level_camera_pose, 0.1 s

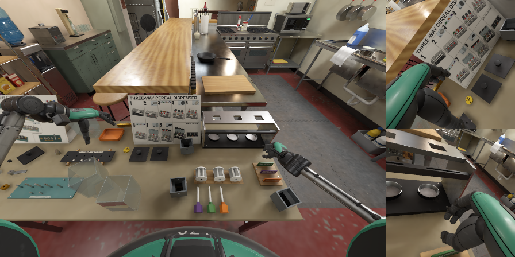R 382 575 381, -17 93 33, 56 -18 81, 20, tips 15 29 124, 24 64 125, 6 64 125, -10 40 66, -21 39 60. L -386 393 367, -1 100 1, -43 0 -90, 96, tips 15 12 123, 21 -106 124, 4 -106 125, -13 -107 122, -28 -104 102. Base. Head 0 45. Camera 1458, 0 71 70, 100 0 0
R595644345483593533556482581020t500500500i500500500m500500500r500500500l500500500 L404598342499600501457500410096t500500500i500500500m500500500r500500500l500500500 B500500500 E500500

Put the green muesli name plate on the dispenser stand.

R597643343486596524542484589020t500501500i500501500m500501500l501500500 L403598342
